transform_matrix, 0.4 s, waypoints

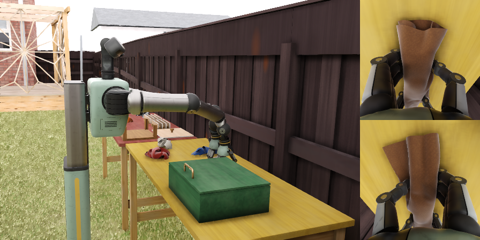R 702 -74 22, 13 0 -99, -99 0 -13, 35, tips 0 -27 145, 23 25 147, 0 25 147, -23 25 147. L 707 63 24, 12 0 -99, 99 0 12, 42, tips 0 31 145, 23 -29 146, 0 -29 147, -23 -29 147. Base. Camera -126 -1734 634, 31 94 -18, 95 -31 1
right matrix: 0.001 -0.992 0.129 0.702 -1.000 -0.002 -0.004 -0.074 0.004 -0.129 -0.992 0.022; gripper: 0.035; thumb: 0.000 -0.027 0.145; index: 0.023 0.025 0.147; middle: 0.000 0.025 0.147; ring: -0.023 0.025 0.147
left matrix: -0.003 0.993 0.117 0.707 1.000 0.003 0.005 0.063 0.005 0.117 -0.993 0.024; gripper: 0.042; thumb: 0.000 0.031 0.145; index: 0.023 -0.029 0.146; middle: 0.000 -0.029 0.147; ring: -0.023 -0.029 0.147
base: 0.000 0.000 0.000

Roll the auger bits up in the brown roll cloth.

right ring: -0.023 0.026 0.147
left matrix: -0.001 0.993 0.117 0.706 1.000 0.000 0.001 0.063 0.001 0.117 -0.993 0.025; thumb: 0.000 0.030 0.145; ring: -0.023 -0.028 0.147
